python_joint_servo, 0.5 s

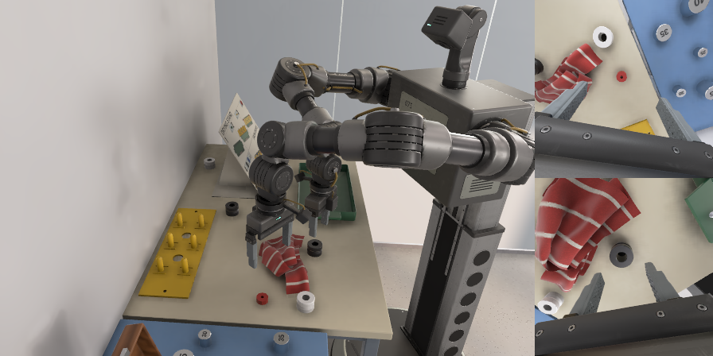R joints 103 -2 -112 110 -65 5 -109, 407 -3 100, 0 0 -100, -77 -64 0, 62. L joints 110 14 -118 77 -71 24 93, 607 171 189, 0 0 -100, 87 50 0, 104. Torso joints 774. Base. Camera 829 930 838, -24 -84 -49, -96 27 0
right.servo_j([1.790, -0.042, -1.950, 1.913, -1.135, 0.082, -1.909])
right.gripper.move(0.062)
left.servo_j([1.918, 0.243, -2.065, 1.350, -1.245, 0.416, 1.615])
left.gripper.move(0.104)
torso.move(0.774)
base.move(0.000, 0.000, 0.000)

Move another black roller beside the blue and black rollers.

right.servo_j([1.643, -0.063, -2.051, 1.812, -1.084, -0.044, -1.984])
left.servo_j([1.918, 0.242, -2.066, 1.348, -1.244, 0.417, 1.613])
